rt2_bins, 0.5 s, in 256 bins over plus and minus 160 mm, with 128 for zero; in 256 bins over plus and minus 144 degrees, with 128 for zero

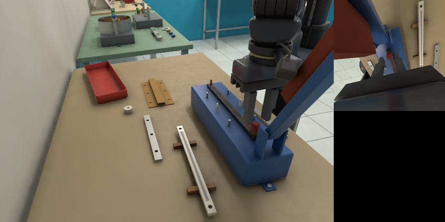R 594 212 126, 0 1 -100, 88 -48 0, 30. Base. Camera 983 391 399, -54 -65 -54, -74 67 -5

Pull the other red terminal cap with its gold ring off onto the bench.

0 128 128 107 128 128 128 185 128 128 128
